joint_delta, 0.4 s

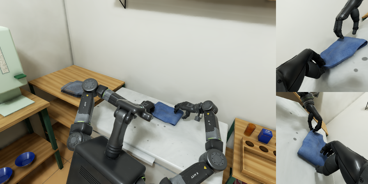R joints 119 27 -72 55 -53 74 115, 698 -78 900, 19 33 -93, -3 94 33, 46, tips 15 17 124, 21 77 125, 4 78 125, -13 78 122, -28 80 109. L joints 148 35 -110 124 46 -76 100, 604 92 886, 51 0 -86, -86 0 -51, 2, tips 14 -41 122, 21 -57 125, 4 -58 125, -13 -54 122, -28 -56 109. Torso joints 65. Base. Camera -181 -325 1577, 70 49 -52, 60 -80 7

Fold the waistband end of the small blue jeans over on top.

R500500500500500500500499t500500500i500500500m500500500r500500500l500500500 L489482501522462474532498t501493498i500506498m500503499r500500500l501501500 B500500500
